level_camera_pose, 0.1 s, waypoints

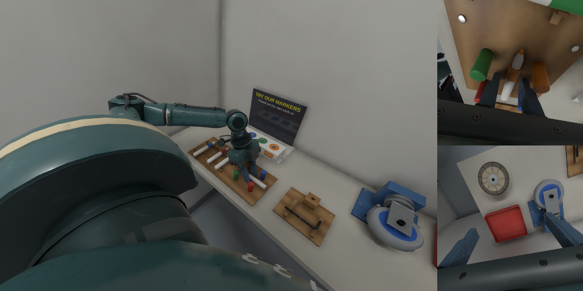R 501 212 56, 0 100 0, -62 0 78, 110. L 113 462 362, 29 91 -30, 72 0 70, 32. Base. Head 51 41. Camera 477, 0 66 75, 100 0 0
R625553264500600500438500578110 L528616341529591470572500570032 B500500500 E500500

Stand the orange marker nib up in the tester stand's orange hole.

L528615341530590469571501570000 E498500
